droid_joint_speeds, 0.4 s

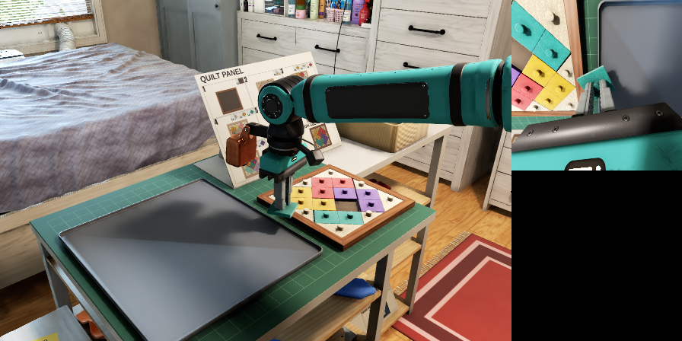R joints -14 7 96 0 77 -2, 704 161 926, 0 1 -100, -28 96 0, 13. Camera 92 699 1411, 71 -54 -45, -61 -79 -1

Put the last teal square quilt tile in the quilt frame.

[0.39, -0.16, 0.21, -0.01, -0.05, -0.89, 0.91]
